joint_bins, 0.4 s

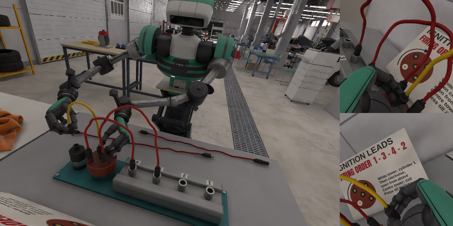R joints 35 55 -34 87 95 -25 37, 627 -246 171, 30 85 -44, 94 -33 0, 12, tips 15 34 124, 23 62 125, 6 60 125, -10 43 56, -22 42 51. L joints 60 -13 -81 53 -18 -83 169, 627 -121 121, 85 -31 -43, -35 -94 -1, 12, tips 17 -33 124, 24 -61 126, 6 -59 125, -10 -43 56, -22 -42 51. Torso joints 284. Base. Camera 989 176 523, -86 -19 -48, -28 95 11

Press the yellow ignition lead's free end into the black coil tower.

127 129 128 130 127 129 130 0 128 128 128 128 128 128 128 128 128 128 128 128 128 128 128 126 142 130 161 128 111 120 47 129 137 130 129 122 129 128 123 129 128 128 128 128 128 128 128 128 128 128
